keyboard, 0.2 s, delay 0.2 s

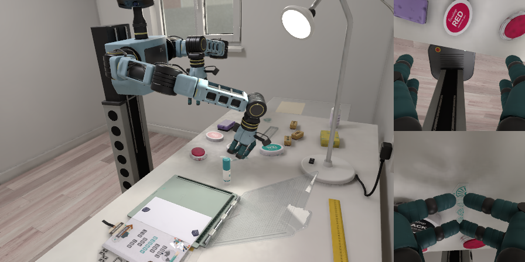R 128 507 872, -21 96 17, -63 0 -78, 7, tips 19 -11 110, 19 12 110, -19 7 108, -19 -7 108. L -11 341 1112, 0 100 0, -35 0 -94, 112, tips 19 66 131, 19 -66 131, -19 -66 131, -19 66 131. Camera 535, -3 41 91, 100 6 0

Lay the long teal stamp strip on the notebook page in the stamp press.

R> a1 r4 w1 x7
